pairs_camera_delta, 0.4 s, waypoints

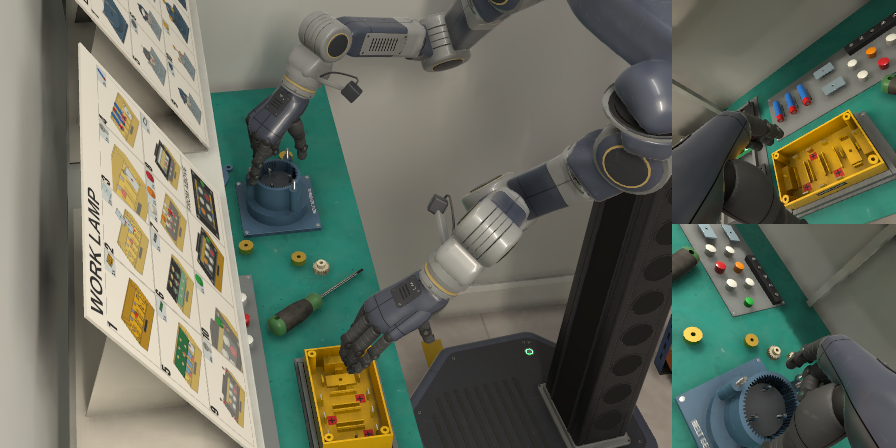R -99 -98 1897, -2 71 70, -76 44 -47, 62, tips 15 -6 124, 15 100 125, 6 43 72, -10 40 62, -22 40 55. L 72 167 1552, -3 71 70, 96 -17 21, 96, tips 15 12 123, 21 -106 124, 4 -106 125, -13 -107 122, -28 -104 102. Base. Camera 2146, 3 -71 -70

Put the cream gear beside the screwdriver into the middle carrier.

R: position x=+1 y=-12 z=-16 rotation rx=+0.5 ry=-1.2 rz=-0.9 grip=-20 thumb thumb_x=+0 thumb_y=+14 thumb_z=+0 index index_x=+0 index_y=-16 index_z=+1 middle middle_x=+0 middle_y=+1 middle_z=+2 ring ring_x=+0 ring_y=+0 ring_z=+5 little little_x=+1 little_y=-1 little_z=+4 | L: position x=+0 y=+0 z=+0 | base forward=+0 left=+0 turn_left=+0.0
